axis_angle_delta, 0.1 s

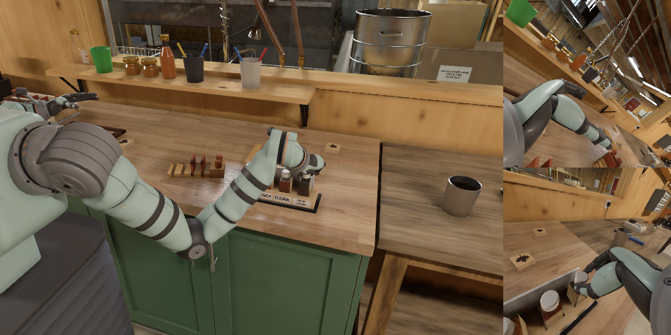R 443 -561 1012, 48 22 -85, 45 -89 3, 10, tips 14 24 104, 13 55 105, 5 37 53. L 490 160 1127, 10 -99 5, -99 -10 -1, 81, tips 13 10 103, 18 -89 104, 3 -89 105. Base. Camera -340 -650 1494, 82 25 -51, 29 -96 0

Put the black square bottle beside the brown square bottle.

right position: 0.0 0.0 -0.5; gripper: 0.0; thumb: 0.1 1.1 -0.3; index: 0.1 -1.1 -0.3; middle: 0.0 0.0 0.0
left position: 0.0 0.0 0.0; rotation: -0.34 -0.94 0.08 0.1
base: 0.0 0.0 0.0
